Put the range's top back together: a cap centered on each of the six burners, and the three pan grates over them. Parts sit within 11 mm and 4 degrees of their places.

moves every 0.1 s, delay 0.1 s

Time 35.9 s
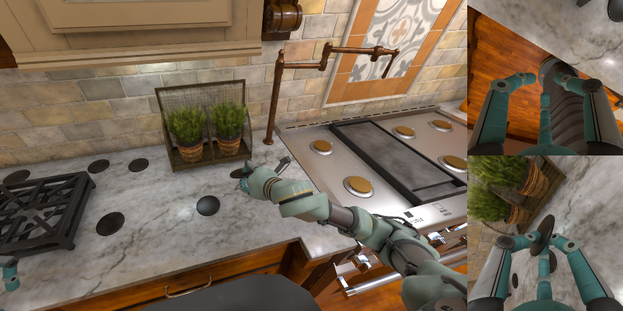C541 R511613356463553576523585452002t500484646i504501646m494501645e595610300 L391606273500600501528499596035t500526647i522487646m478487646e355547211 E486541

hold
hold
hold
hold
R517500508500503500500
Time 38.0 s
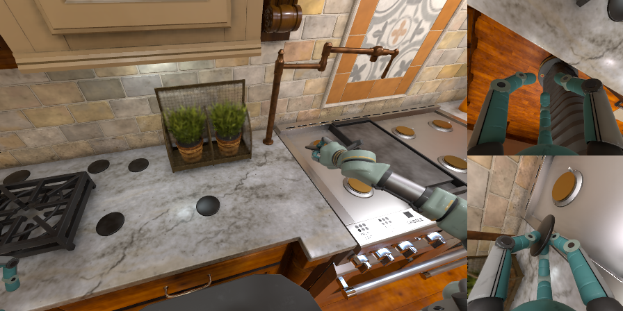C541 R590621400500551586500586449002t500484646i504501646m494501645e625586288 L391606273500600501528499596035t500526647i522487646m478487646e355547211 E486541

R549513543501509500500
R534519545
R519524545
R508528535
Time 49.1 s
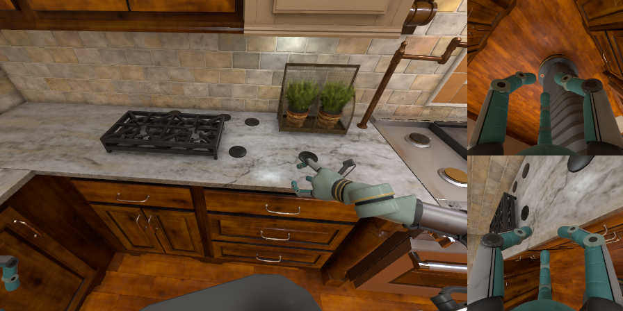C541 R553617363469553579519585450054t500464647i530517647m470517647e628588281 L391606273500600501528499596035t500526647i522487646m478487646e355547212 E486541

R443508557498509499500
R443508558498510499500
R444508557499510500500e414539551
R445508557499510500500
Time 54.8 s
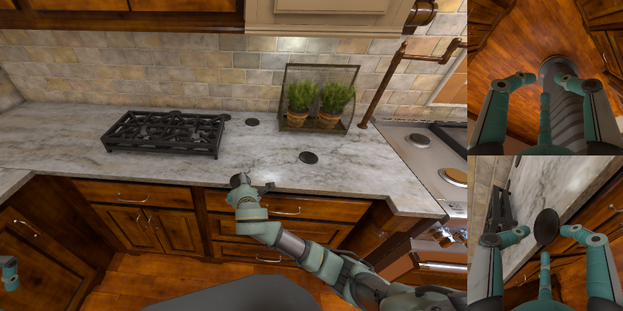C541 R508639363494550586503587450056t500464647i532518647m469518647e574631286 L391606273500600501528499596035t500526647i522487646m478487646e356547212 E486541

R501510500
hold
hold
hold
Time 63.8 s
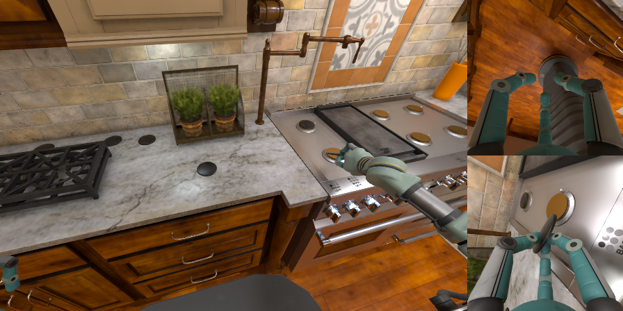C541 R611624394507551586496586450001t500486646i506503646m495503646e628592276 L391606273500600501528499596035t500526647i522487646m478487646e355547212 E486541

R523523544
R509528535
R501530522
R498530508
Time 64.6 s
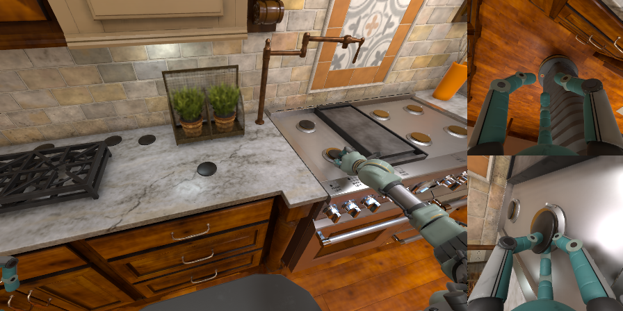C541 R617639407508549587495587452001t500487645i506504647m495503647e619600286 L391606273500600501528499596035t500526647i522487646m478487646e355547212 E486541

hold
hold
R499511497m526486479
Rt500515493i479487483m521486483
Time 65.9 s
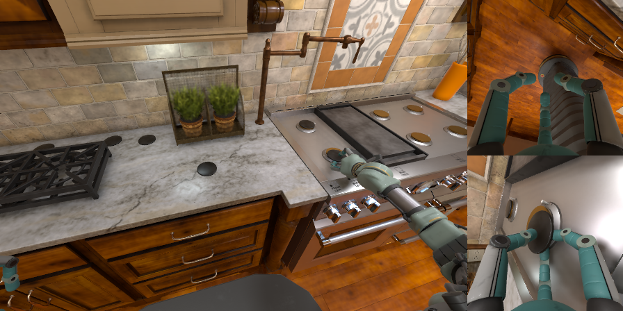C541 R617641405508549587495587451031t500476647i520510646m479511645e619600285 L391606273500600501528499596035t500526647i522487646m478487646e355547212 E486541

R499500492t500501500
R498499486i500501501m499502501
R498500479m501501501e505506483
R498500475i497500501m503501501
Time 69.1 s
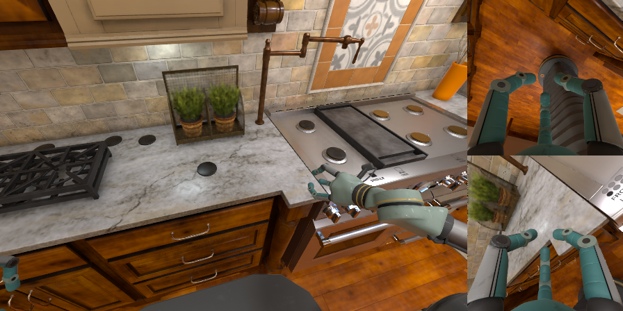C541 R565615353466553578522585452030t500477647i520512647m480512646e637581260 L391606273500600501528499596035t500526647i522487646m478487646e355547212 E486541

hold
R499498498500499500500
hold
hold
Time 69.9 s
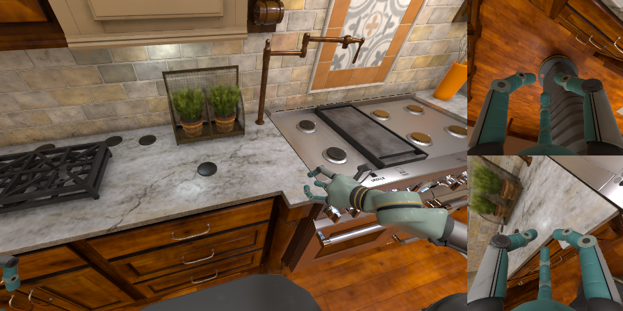C541 R562615352464553577522585452030t500477647i520512647m480512646e635580261 L390606273499600501527499596035t500526647i522487646m478487646e353547213 E486541

B524531506
B529540508
B534547510
B538552511
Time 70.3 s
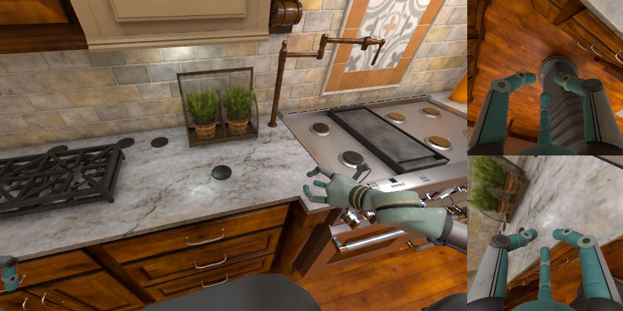C541 R562615352464553577522585452030t500477647i520512647m480512646e636580260 L390606273500600501527499596035t500526647i522487646m478487646e354547212 E486541

B540555511
B541557511
R501499498 B541558512
B541557512
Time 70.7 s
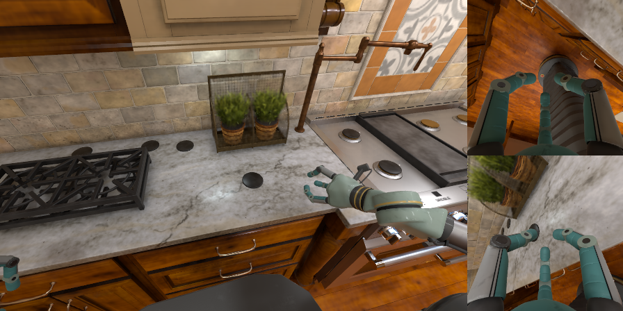C541 R563615351464553577522585452030t500477647i520512647m480512646e637580260 L391606273500600501527499596035t500526647i522487646m478487646e355547212 E486541

B539554511
B535548510
B530542509
B525534507
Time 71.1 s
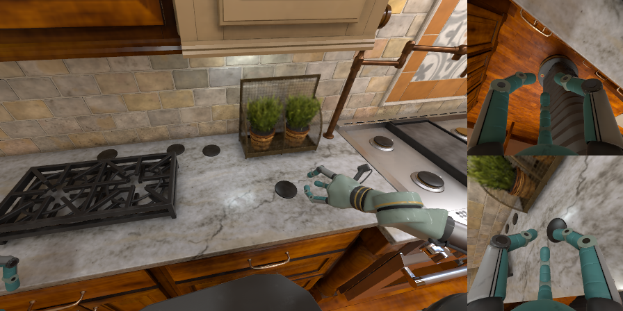C541 R564615351464553577523585452030t500477647i520512647m480512646e639580259 L391607273501600501528499596035t500526647i522487646m478487646e357547211 E486541

B519526505
B512517503
hold
hold
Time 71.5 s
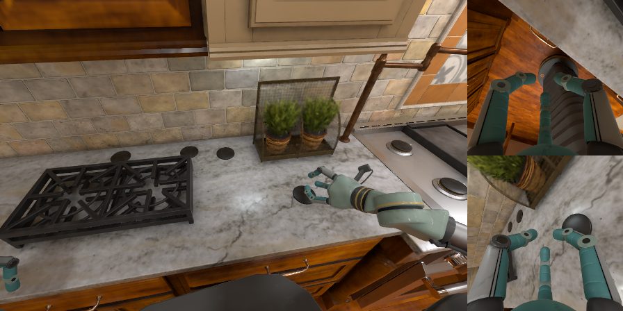C541 R564615351464553577523585452030t500477647i520512647m480512646e639580258 L392607273500600501528499596035t500526647i522487646m478487646e357547211 E486541

hold
hold
hold
hold
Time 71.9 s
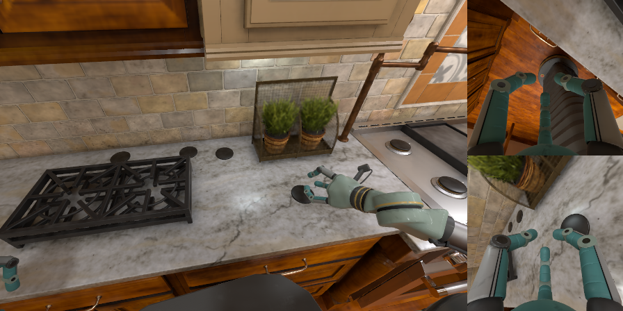C541 R563615352464553577522585452030t500477647i520512647m480512646e636580260 L390606273500600501528499596035t500526647i522487646m478487646e354547212 E486541

hold
hold
hold
hold
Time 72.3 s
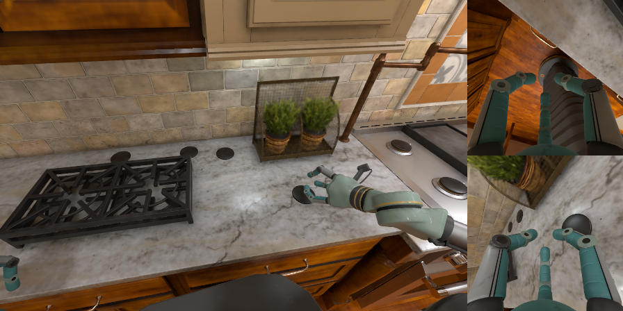C541 R563615351464553577522585452030t500477647i520512647m480512646e638580260 L391606273500600501528499596035t500526647i522487646m478487646e355547212 E486541

hold
hold
hold
R492496500497499498500t500498500i502501500m499501500 L505495508499502507500
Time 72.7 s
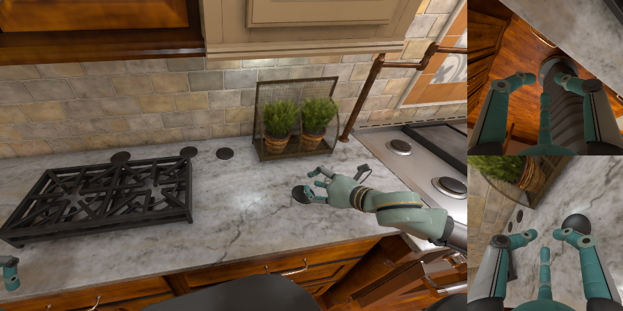C541 R563615351464553577522585452030t500477647i520512647m480512646e637580260 L391606273500600501528499596035t500526647i522487646m478487646e355547212 E486541

R484494501494499495500e498486533 L510491517497505514500
R479492503491498493500e494488543 L512490526496506518500
R479494505491499493500e489501541 L508494531496505515500
R478494504491499494500 L503498533497503510500
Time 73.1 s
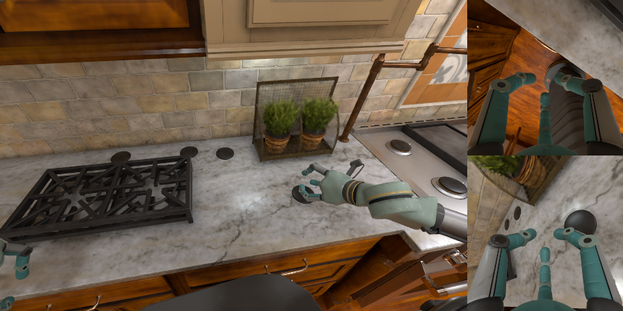C541 R558614353466561572528579446034t500475647i522513647m479512647e636577271 L393604280484599497532508594035t500526647i522487646m478487646e356539230 E486541

R477493503492499494500 L500500532498503507500
R474492502492498494500 L497500532499503506500
R466491500491498493500 L494502537500502505500
R455491497490497492500 L491505544
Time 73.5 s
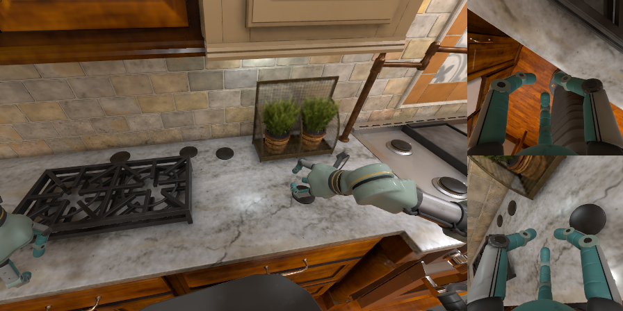C541 R549613353470570565534571439034t500475647i522513647m479513647e628585283 L392604291476597496534512593035t500526647i522487646m478487646e359534243 E486541

R444490494489497491500 L489508551500500502500
R433489486487497490500 L487511557
R424487476486497489500 L485512561
R419486461486496488500 L483512565
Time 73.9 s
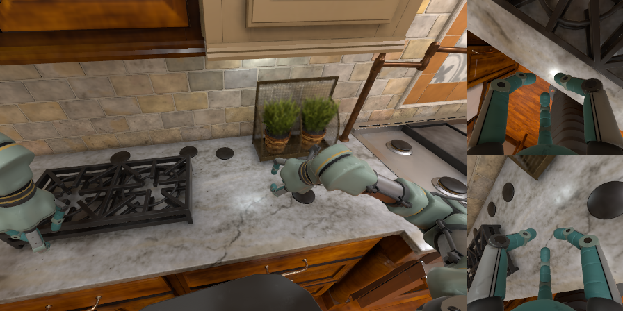C541 R529611349476582553542558430034t500475647i522513647m479513647e607590308 L388608309475597495534514593035t500526647i522487646m478487646e364534256 E486541

R420485447486496487500 L482512567
R426485433485496487500 L481513569
R437486422484497486500 L481514571
R449487414482497486500e397430535 L483513569
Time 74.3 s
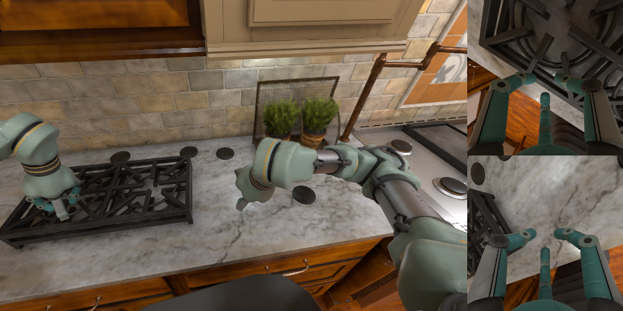C541 R504607329486592537553539425034t500475647i522513647m479513647e575570332 L383613332475597495534514593035t500526647i522487646m478487646e373538271 E486541

R463488411482498485500e401440519 L486511560
R466489419481498486500e409459505 L490507544
R458491439480497486500e419478496 L495503524
R447494469481497487500e434497492
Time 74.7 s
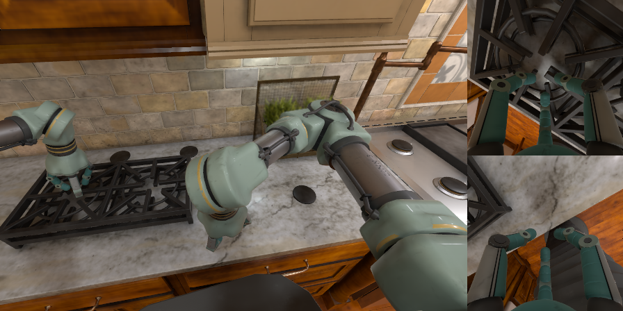C541 R491603302501598518560514421034t500475647i522513647m479513647e543551336 L378616349475597495534514593035t500526647i522487646m478487646e383542283 E486541

R442499504484498489500e454514492
R448506533488498492500
R461510555
R473513567
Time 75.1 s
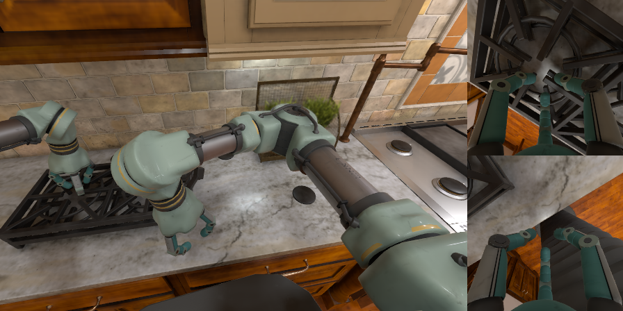C541 R474605308513599503563494422034t500475647i522513647m479513647e530557334 L378617350475597496534513593035t500526647i522487646m478487646e383543284 E486541

R481515573499500501500
R484515574e497518498 L502498499
R484514574
R483514574
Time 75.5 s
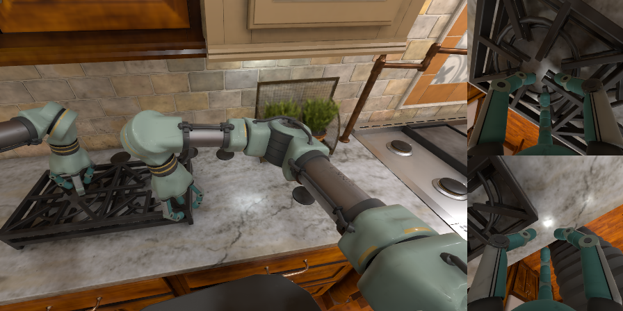C541 R466610332513599501563493422034t500475647i522513647m479513647e528562333 L378616350475597496534513593035t500526647i522487646m478487646e383542284 E486541

R482513574
R485512569
R489512558
R494509542
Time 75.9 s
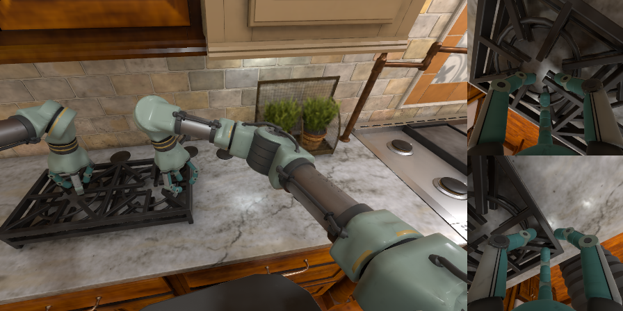C541 R460614355512599501563493422034t500475647i522513647m479513647e519566329 L378616350475597496534513593035t500526647i522487646m478487646e383542284 E486541

R498505524
hold
hold
hold
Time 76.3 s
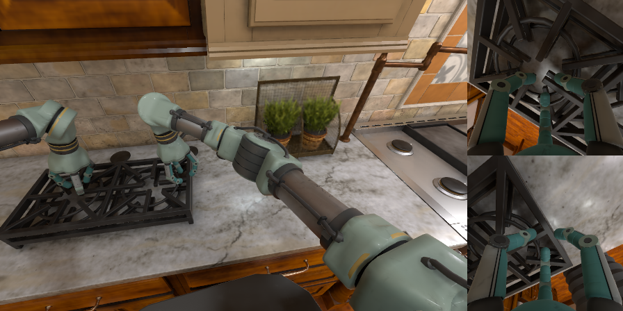C541 R459616361512599501563494422034t500475647i522513647m479513647e514567327 L378616350475597496534513593035t500526647i522487646m478487646e383542284 E486541

hold
hold
hold
R503498498
R503498497
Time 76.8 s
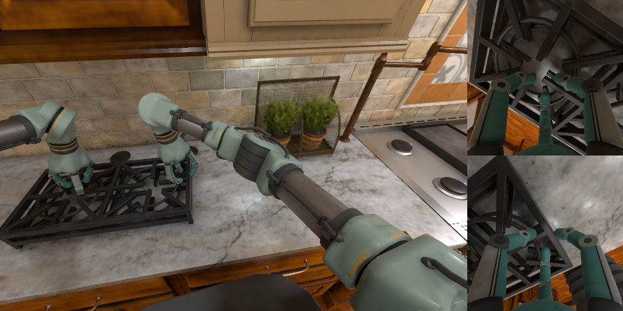C541 R459616361512599502563494422034t500475647i522513647m479513647e515567327 L378616350475597496534513593035t500526647i522487646m478487646e383542284 E486541

hold
R503498497
hold
hold
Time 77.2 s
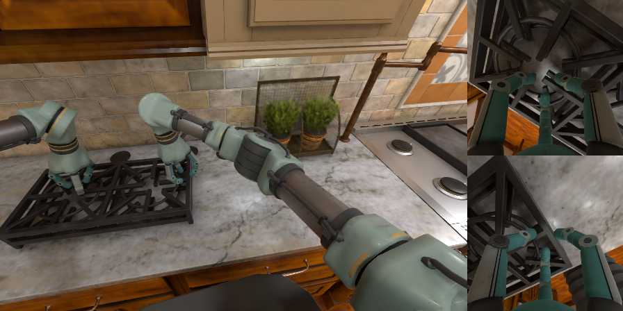C541 R460616361512599502563494422034t500475647i522513647m479513647e515568328 L378616350475597496534513593035t500526647i522487646m478487646e383542284 E486541

hold
R502509498 L501509498
R502520498 L502520498
R502527497 L502527498
R501525498 L502526499
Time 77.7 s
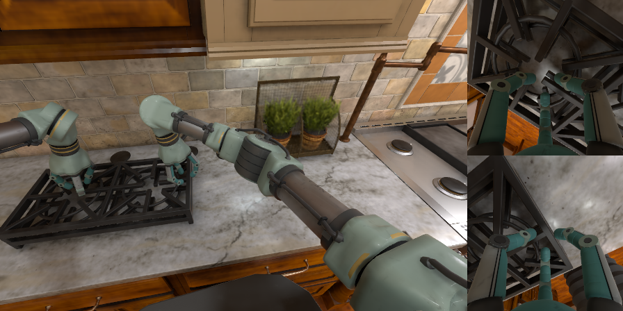C541 R460620361512599502563494422034t500475647i522513647m479513647e515571327 L378620350475597496534513593035t500526647i522487646m478487646e383545284 E486541

R502516498 L501517499
R502507498
hold
R502499498 Lt500501500
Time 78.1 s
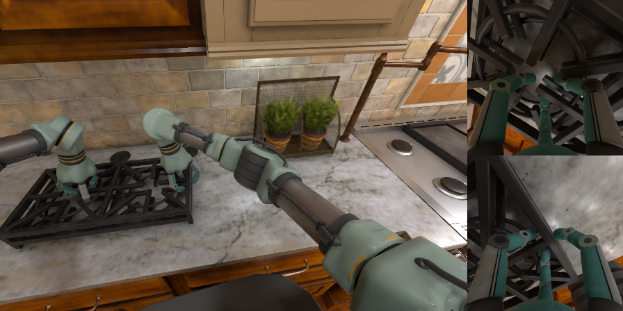C541 R460625361512599502563494422034t500475647i522513647m479513647e515574326 L378626350475597496534513593035t500525646i522487646m478487646e383548285 E486541

hold
hold
Rt500506500i495497500m504497500 Lt500496500i496502500m504502500
hold
Rt500506500i495497500m504497500 L501498499500500500500t500496500i496502500
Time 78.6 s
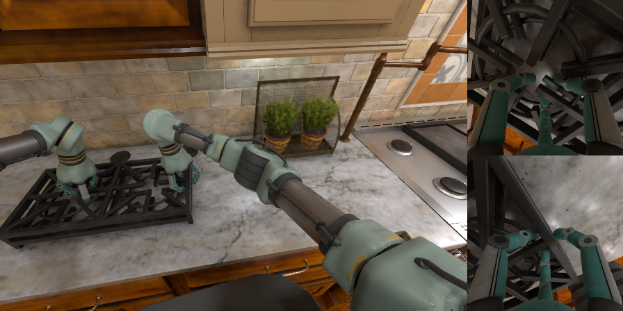C541 R460625361512599502563494422030t500478647i520512647m480511647e515574326 L378626350475597496534513593032t500524646i521488646m479488646e383548285 E486541

Rt500506500i499499499m504498500 Lt500495500i496503500m504502500
Rt500506500m504498500 Li496503500m504502500
Rt500501500m504498500 Lt500496500i496503500m504502500
Rm504497500 Lt500495500i496502500m504502500
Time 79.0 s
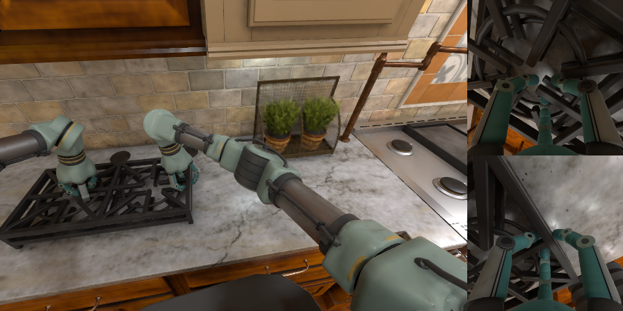C541 R460625361512599502563494422022t500483648i519512647m485509647e515574326 L378626350475597496534513593021t500518646i516491646m484491646e383548285 E486541

R502498498500500500500t500499499m504497500 L502498498i496502500m504502500
R502498498m505497500 Lt500495500i496502500m504503500
Rm505498500 Lt500495500i499500500m504503500
Rm505498500 Lt500495500i500500499m504503500
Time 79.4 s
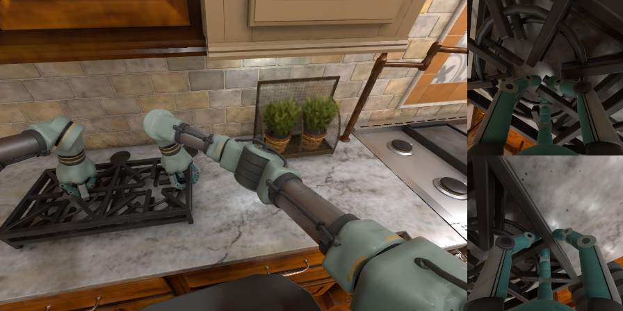C541 R460626361512599502563494422019t500482647i520511647m490506647e515574326 L378626350475597496534513593012t500513646i513492647m488493647e383548284 E486541

Rm505497500 Lt500495500i500500499m500500499
Rm506497500 Lt500495500m499500499
Rt500510495i487493494m512494492 Lt500495500
Rt500519490i476486486m521489482 Lt500496498i493504497m508505497
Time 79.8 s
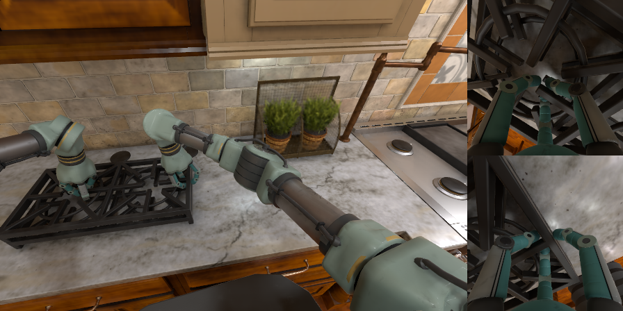C541 R460626361512599502563494422017t500482647i520512647m493503648e515574326 L378626350475597496534513593009t500508647i514492647m488493647e383548285 E486541

Rm521489482 Lt500488492i481511489m520512488
Rt500516492i478486487m520491485 Lt500480485i472516479m529517478
Rt500516492i477485486m522491484 Lt500479484i471516477m529516476
Rt500518490i475484483m525489481 Lt500479486i474515479m527516478
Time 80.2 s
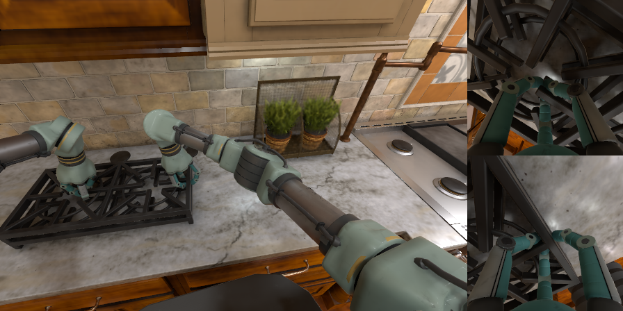C541 R460626360513599502562493422011t500486645i517511646m494502645e515574325 L378627349475597496534513593000t500504644i508495644m494496644e383549284 E486541

Rt500519489i472482481m527488478
R502490497t500520488i471481479m528487476 L504488499
R501481497 L504479499
R502472497 L505470498t500480486
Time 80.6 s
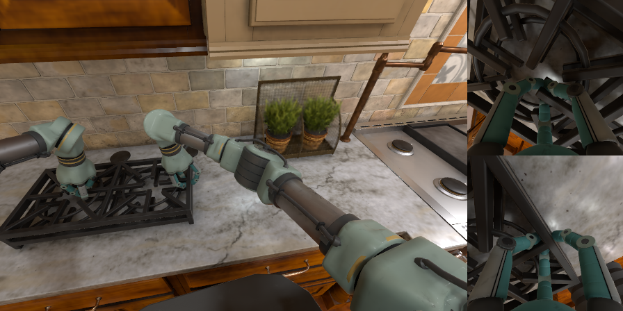C542 R461626360513599501562493422010t500486645i517511645m494502645e516574325 L378627349475597495534514593000t500504645i507495644m494495645e384548283 E486541

R504463497 L507461498m526516477
R513464494 L517457497i475515479
R528466492m529489477 L533453494
R543474491501499501500 L548461492501499500500
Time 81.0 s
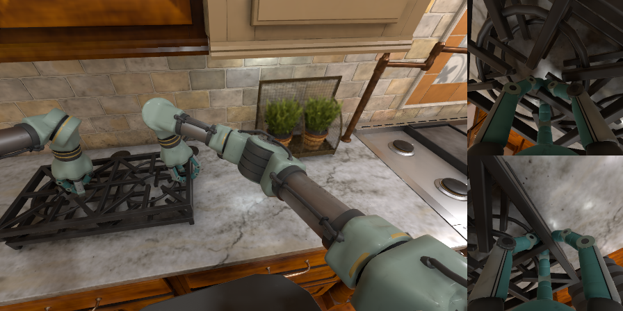C542 R464617359513599502562493422010t500486645i517510645m494501645e522569328 L382619347475597495534513593000t500504645i507495645m494495645e384542282 E486541

R553481491 L558469491
R557488490500498501500 L562478491501498500500
R557490491 L562483490
R556491491499497501500e555497507 L562484489501498500500
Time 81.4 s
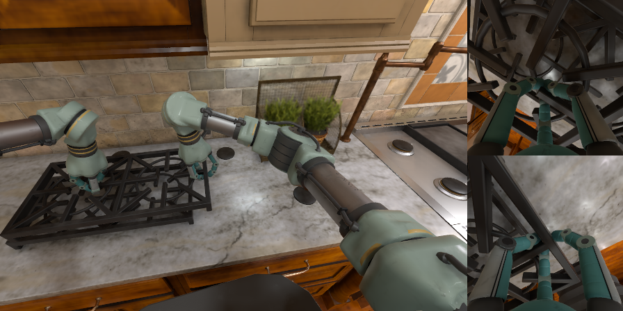C542 R480614357513599502563494423010t500487645i517510645m494502645e540567333 L399615344474597495533513594000t500504645i507495645m494495645e385539284 E486541

R556491491500497501500i472481479m530490476e555497504 L562484488501498500500
R557492491500497501500e555498501 L563484487501497500500
R559492492500497501500 L565484487501497500500
R559493493500496500500 L566485487500497500500
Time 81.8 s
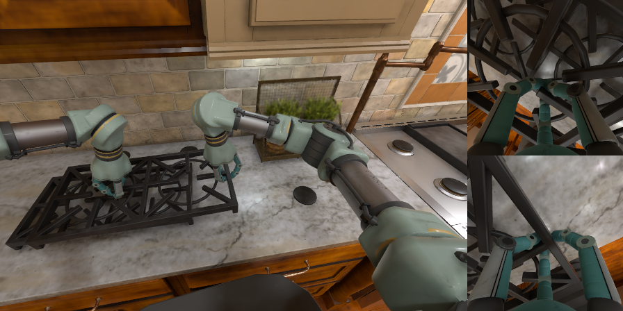C542 R499613355512599503566494425010t500487645i517510645m494502645e559567334 L417615340474596495530513594000t500504645i507495645m494495645e391538289 E486541

R559493493500496500500 L565486487500496500500
R553493494500496500500 L559486488
R543493495500497501500 L550487490501497499500
R529493495 L535487493
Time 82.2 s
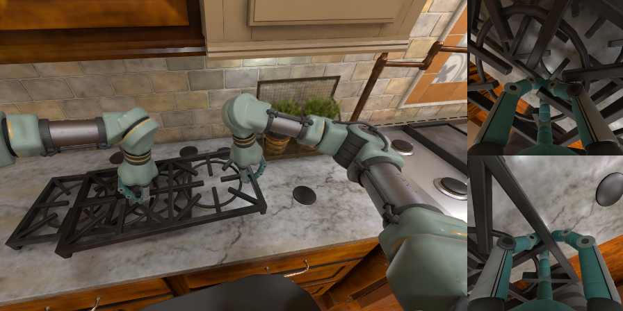C542 R516613354513599503568493427010t500487645i517511645m494502645e575566331 L435614336474596493527514595000t500504645i507495645m494496645e398538295 E486541

R515494496m530491476 L520487496
L509487498
hold
hold
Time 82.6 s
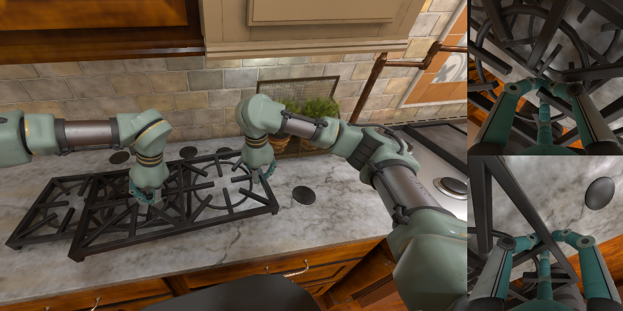C542 R520613354512599503569493428010t500487645i517511645m494502645e579567330 L440614335474596493526514596000t500504645i507495645m494495645e401539296 E486541

R498493497
hold
Ri472480479m531492476 B500497499
B500493497
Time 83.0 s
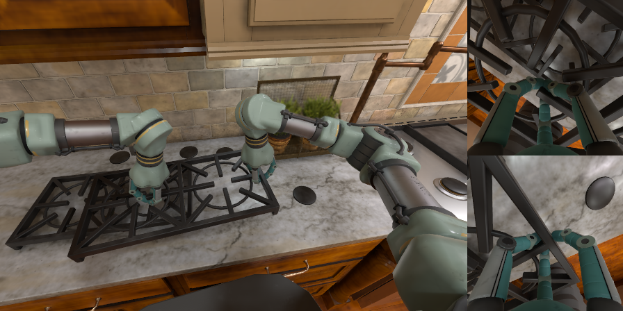C542 R521613354513599503569493428010t500487645i517511645m494502645e580567330 L440615335475597493526513596000t500504645i507495645m494495645e401539296 E486541

B500487495
B499482493
B499476491
B499471489
